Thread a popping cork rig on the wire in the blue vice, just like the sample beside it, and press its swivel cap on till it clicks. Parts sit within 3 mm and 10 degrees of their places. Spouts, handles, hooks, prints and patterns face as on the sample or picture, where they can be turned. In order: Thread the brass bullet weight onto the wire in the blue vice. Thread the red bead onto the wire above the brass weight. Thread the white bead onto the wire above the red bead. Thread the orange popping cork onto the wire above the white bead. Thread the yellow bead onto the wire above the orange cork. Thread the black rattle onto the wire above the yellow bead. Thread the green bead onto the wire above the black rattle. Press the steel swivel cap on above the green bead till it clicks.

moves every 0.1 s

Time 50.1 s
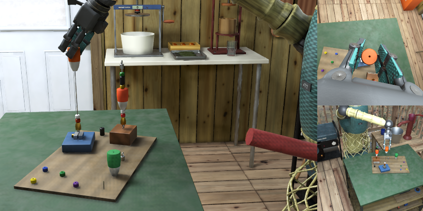C517 R437552553444580521535500594036e538490639

R500534500
R500544500e489518500
R500548500e488521500
R500547499
R501544499500500500500
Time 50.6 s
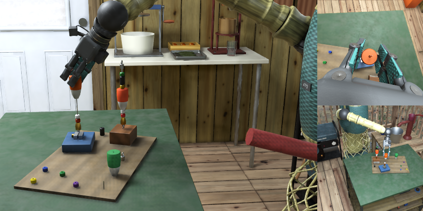C517 R437576553444580521535500594036e533500638

R501533500
R500522500500500500521
R501510500
hold
hold
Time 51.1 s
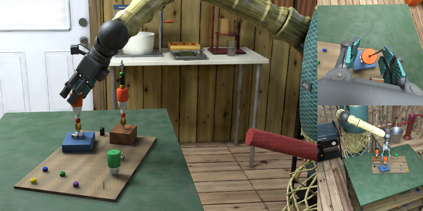C517 R437586553444580521535500594057e531504638

hold
hold
R508493498500499500500
R517484496500498501495
R525476491501497503500
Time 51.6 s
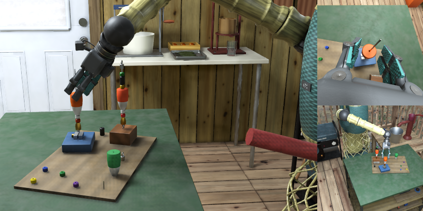C517 R442582552442579520533500594052e532501639

R528474485501496503495
R521483477501494503500
R511494471501494503497
R500505469501494503500
R492512470501495503500
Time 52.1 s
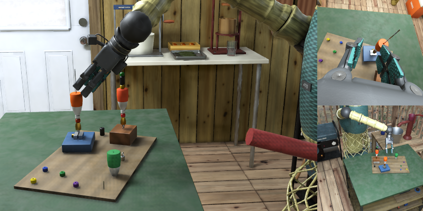C517 R448577538435575515523500597045e535495633

R490514476501496502500
R489514480500496502496
R486517476500495502500
R482524469500493502500
R479528464500491503497
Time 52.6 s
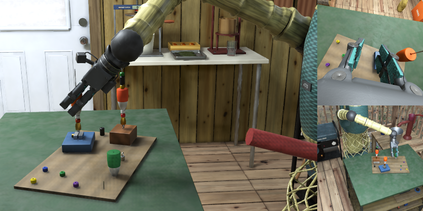C517 R440588523432573509513500599038e531505620

R477529464500490503494
R477529465500489503500
R477530465499488504500
R477531465499487504497
R477531466499486503495
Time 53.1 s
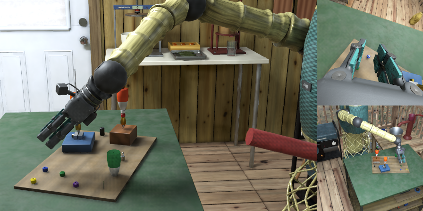C517 R427604504428569494492500600030e528523606

R478529469499487503500
R480527472499488503500
R484521477499490503500
R488515483499492503500
R493507492
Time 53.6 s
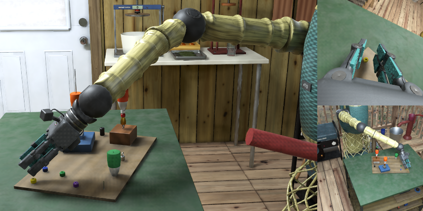C517 R418616492427566480474500597030e527540596

hold
R500499500
hold
R500501500500500500496
R500507500
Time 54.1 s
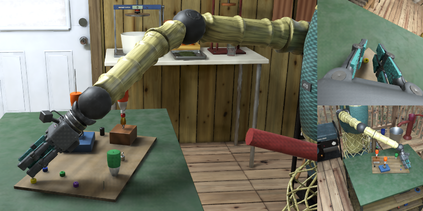C517 R418617491427565480474500596025e527541596

R501512500500500500497
R501515500
R500513500
R500507500
hold
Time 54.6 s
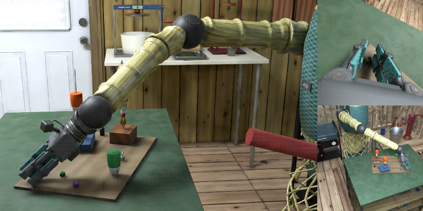C517 R418623491427566480474500596024e526545595

hold
R500499500500500500486
hold
hold
hold
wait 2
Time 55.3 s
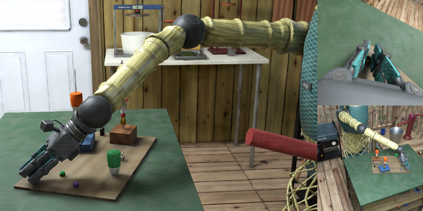C517 R418623491427566480474500596014e526545595

R501488501
R501476504500501500500
R504467514500504500500
R507464525500508500500
R508460533500511499500
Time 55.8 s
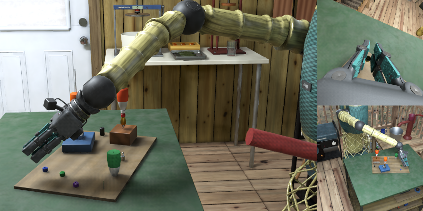C517 R420608499425565486482500598014e526534601

R509458536500512499500
R510457536501512500500
R510458536501512500500
R509459536501513499500
R509458537500513499500
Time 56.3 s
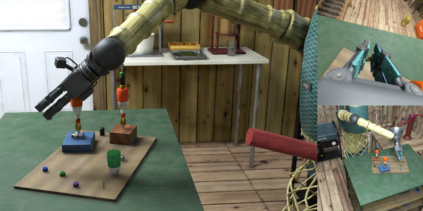C517 R426585519424565503504500600014e529514614

R509458537500512499500
R508458537500512500500
R507462534501511500500
R507467530501509499500
R505475524500507500500
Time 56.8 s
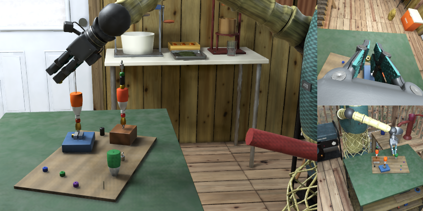C517 R430564537426566517522500598014e534499625

R504480521500506500500
R506480527501508500500
R510479535500510500500
R513485532500509500500
R511493525500507499500
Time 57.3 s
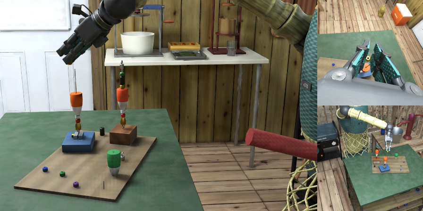C517 R435555552429565527536501593014e538490634

R506499512
hold
R500500500501501500500
hold
hold
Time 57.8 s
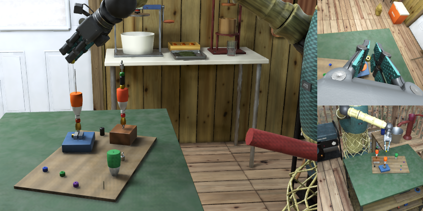C517 R436555554430566529538500592014e539489635

R503505498
R506509497
R505511498
R502512499
R501516500
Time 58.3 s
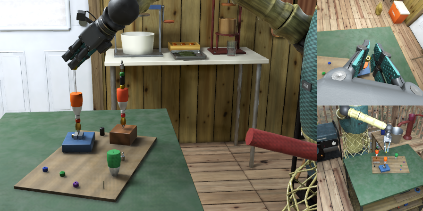C517 R437561553430566529538500592014e538490635

R500522500
R500530500
R500536500
R500531500
R500521500500500500521
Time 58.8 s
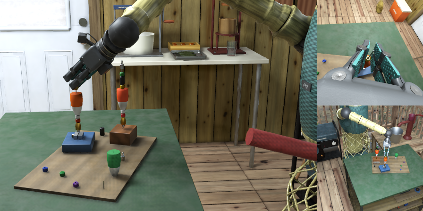C517 R437577553430566529538500592014e534497634

R501510500e499502498
Re501498498
hold
hold
hold
R508492498499495499500
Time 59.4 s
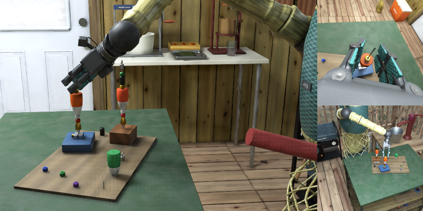C517 R437578553430566529538500592035e534497633

R517483496499490499500
R522475497499486498500
R522474500500483497500
R517479504500481497500
R512482509499480497497
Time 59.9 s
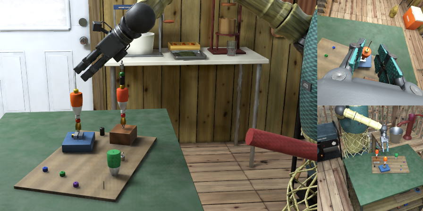C517 R447567553427568509512499599035e540488649

R505487515499481497500
R500491520500481497500
R495497521500483497500
R491500522500485498500
R491507521500484498500
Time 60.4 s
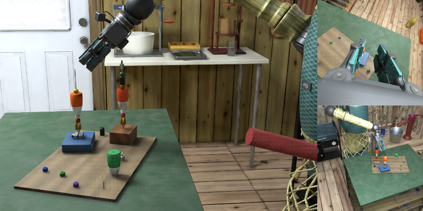C517 R447563563432571485478500598032e543491672

R493513521500482498500
R495519519501481498500
R498524516501481498500
R501530512501481497500
R503534509501481497500
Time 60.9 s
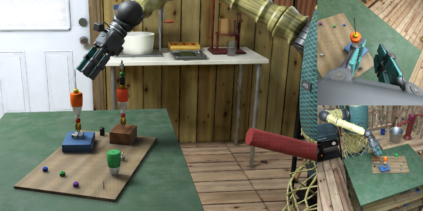C517 R445574572444575464446500584032e543504689

R505537507501480498500
R506538506502480498497
R508540504502481498497
R509542502502481498500
R510543501502481498500
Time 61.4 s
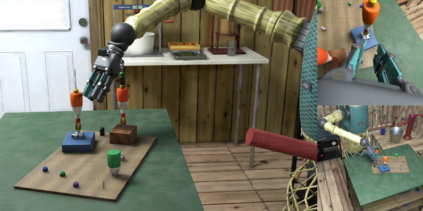C517 R449596575463578450419500559029e540523698

R510541500502483499500
R509536500502485499500
R508528499501488499500
R505515499500494500500
hold
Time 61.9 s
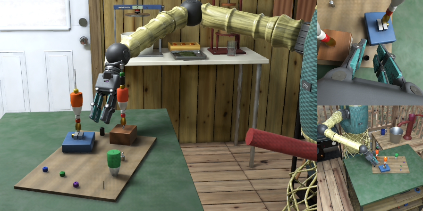C517 R453613576477580444408500539029e537538699

hold
hold
R500510499500500500497
R500519498500500500496
R500521498
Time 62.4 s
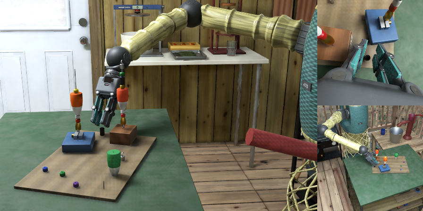C517 R453617575477580444408500538025e537540699

R500517499
R501510499
hold
hold
R500499500500500500486
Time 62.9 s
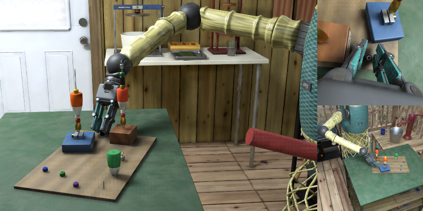C517 R453622575477580444408500539025e536542698

hold
hold
hold
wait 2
R500489499
R500476499501501500500
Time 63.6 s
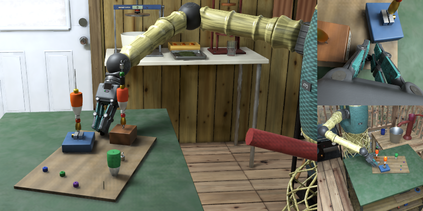C517 R452620575477580444408500539015e536541698

R497462497501506500500
R494453494500512500500
R493448492500516500500
R492447492501517500500
R491447492501517500500
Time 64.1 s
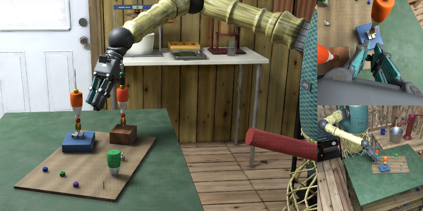C517 R449595572465580451419500558015e539522694

R491448492500517500500
R490448491500518500500
R490449490501518500500
R489451488501517501500
R488457487500516501500e503472473
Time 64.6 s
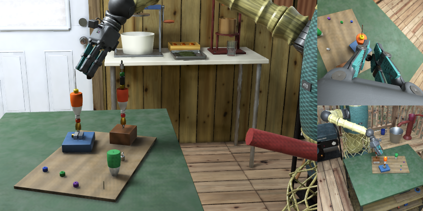C517 R444567567451580465442500581015e542500682

R488469488500514500500e500481474
R487480488500511500500
R485485480500511501500
R484487473500513501500
R487491472501511500500
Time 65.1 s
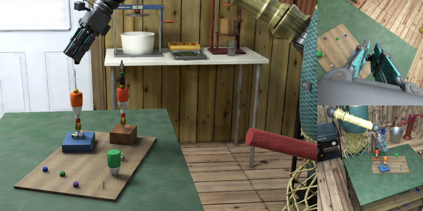C517 R436555558444580477463501593015e540492665

R491496477501508500500
R495499489500504501500
R499499497
R501499500
hold
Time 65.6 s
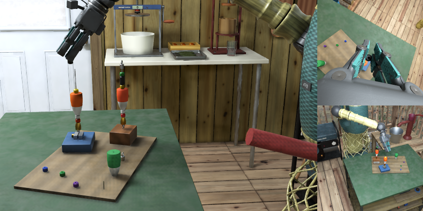C517 R434554552443580482470500595015e539491656

hold
hold
R505503501
R509507502
R508510502
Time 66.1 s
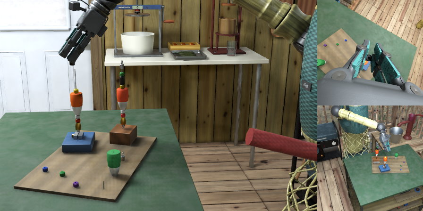C517 R435556552443580482470500595015e540491657

R504511501
R501513500
R500517500
R500525500
R500531500
